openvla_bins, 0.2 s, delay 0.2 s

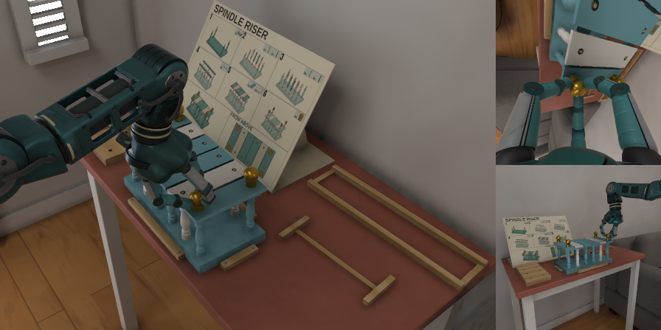R -86 51 898, 42 60 68, 83 -55 -2, 22, tips 0 -20 152, 16 9 152, -17 10 153. Base. Camera 763, 1 -78 -62

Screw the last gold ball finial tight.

128 128 128 127 196 182 13 128 128 128 128 128 128 128 128 128 128 128 128
